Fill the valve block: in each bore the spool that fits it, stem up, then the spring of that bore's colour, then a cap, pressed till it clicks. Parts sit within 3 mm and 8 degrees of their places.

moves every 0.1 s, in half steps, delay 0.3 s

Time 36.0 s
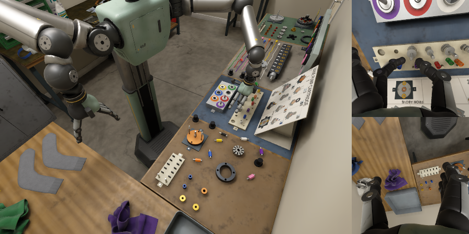C551 R420630349499600500569500572126t500425645i523574647m500574647r477574647e360538391 L590703437496600497568505573020t500520645i523398630m500482647r477397629e579592502

hold
L500512504t500498500m500502500
L500524504t500497499m500505498
L501530503t500493498i500503503m500511496r500502502
L499528502498502499500t500497500i500499499m500503500r500500499
L498520504t500496500m500502501
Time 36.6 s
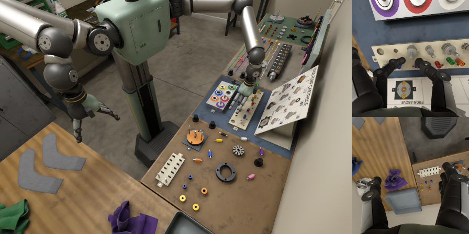C551 R420630349499600500569500572126t500425645i523574647m500574647r477574647e360539391 L590707437496600496568505573016t500518645i523398630m500484646r477397629e579593502

L498510504t500497501i500499499m500501502r500499499
L499504502t500496501m500503501
L499500502t500496500m500505500
Lt500501500m500505500
Lt500497499m500505498
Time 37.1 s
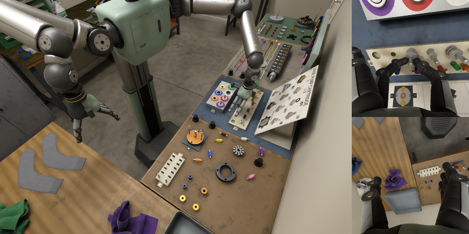C551 R420630349499600500569500572126t500425645i523574647m500574647r477574647e360539391 L590711438497600496569505573006t500513645i523399631m500489647r477400631e579597501

Lt500493497i500501501m500511495r500501500
Lt500488495i500504504m500516492r500504504
Lt500488495i500507506r500507506
L501496503t500488495i500508506m500516492r500507505
L499492502i500506505r500506504
L499480502i500506504r500505504
L498466504i500506504r500506504
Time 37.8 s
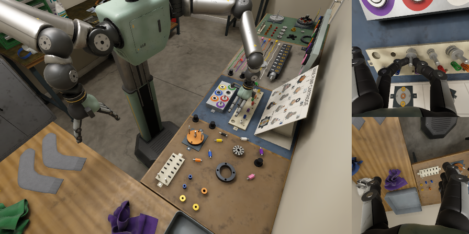C551 R420630349499600500569500572126t500425645i523574647m500574647r477574647e360539391 L590711438497600496569505573003t500512645i523404635m500491647r477405635e579596501

L496454507500498500500
L493448519500494500500i500504503
L484454541499492502500
L474466567499490502500e506478570
L466480586500488500500i500498499r500501501e503486584
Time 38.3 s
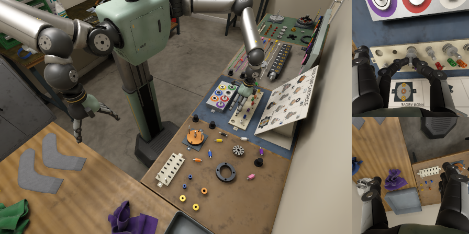C551 R420630349499600500569500572126t500425645i523574647m500574647r477574647e360538391 L590704438497600496568505573003t500512645i523412641m500491647r477413641e580592505

L465488594500486500500e499494589
L466494592499486502500
L467494580499488502500r500497498e491514587
L474496563500492500500e489518568
L481496547500494500500
